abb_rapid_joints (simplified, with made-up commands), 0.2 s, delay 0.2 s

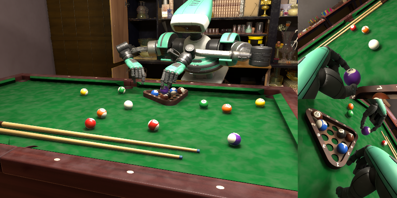R joints 90 76 -54 119 111 -64 -36, 524 -192 73, 4 9 -100, 30 95 9, 36, tips 15 11 125, 15 82 125, 6 43 74, -10 40 66, -21 40 59. L joints 118 45 -87 120 43 -69 83, 630 38 92, 24 -22 -95, -97 4 -25, 22, tips 15 -20 124, 15 -69 125, 7 -45 62, -10 -43 56, -22 -42 51. Torso joints 21. Base. Camera 1673 615 396, -80 -52 -29, -54 84 -2
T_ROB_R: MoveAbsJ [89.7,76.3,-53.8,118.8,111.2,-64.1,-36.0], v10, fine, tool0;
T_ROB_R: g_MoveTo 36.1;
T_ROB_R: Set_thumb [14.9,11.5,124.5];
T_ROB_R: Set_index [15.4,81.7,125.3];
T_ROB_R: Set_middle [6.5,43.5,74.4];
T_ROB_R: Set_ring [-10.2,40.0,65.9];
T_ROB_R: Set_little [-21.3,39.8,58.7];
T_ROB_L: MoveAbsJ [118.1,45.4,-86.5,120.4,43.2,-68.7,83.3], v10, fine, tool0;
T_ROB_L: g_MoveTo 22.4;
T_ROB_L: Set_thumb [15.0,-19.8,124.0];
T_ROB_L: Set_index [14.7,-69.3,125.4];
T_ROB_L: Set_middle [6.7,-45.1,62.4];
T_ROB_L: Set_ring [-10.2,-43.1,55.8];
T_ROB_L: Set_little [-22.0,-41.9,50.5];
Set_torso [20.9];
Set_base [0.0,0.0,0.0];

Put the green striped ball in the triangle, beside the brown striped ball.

T_ROB_R: MoveAbsJ [87.7,80.1,-52.9,106.7,117.9,-65.5,-47.8], v300, fine, tool0;
T_ROB_R: Set_thumb [14.8,11.6,124.5];
T_ROB_R: Set_index [15.4,81.9,125.3];
T_ROB_R: Set_middle [6.5,43.5,74.6];
T_ROB_R: Set_ring [-10.2,40.0,66.1];
T_ROB_R: Set_little [-21.4,38.8,59.5];
T_ROB_L: MoveAbsJ [118.6,36.2,-87.6,127.1,39.6,-79.4,94.1], v200, fine, tool0;
T_ROB_L: g_MoveTo 7.1;
T_ROB_L: Set_thumb [15.9,-33.6,121.3];
T_ROB_L: Set_index [16.7,-55.4,121.3];
T_ROB_L: Set_middle [6.7,-45.1,62.3];
T_ROB_L: Set_ring [-10.3,-43.3,55.7];
T_ROB_L: Set_little [-21.2,-41.0,51.1];
Set_torso [20.0];
